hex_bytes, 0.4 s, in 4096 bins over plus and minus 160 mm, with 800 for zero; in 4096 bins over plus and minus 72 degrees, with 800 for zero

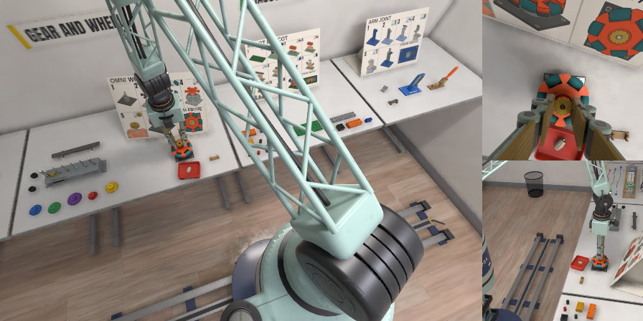R -282 824 576, 0 100 -1, 96 0 29, 28. Camera 919, 0 87 50, 100 0 0

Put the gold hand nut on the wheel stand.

800801800804800BCBDF2
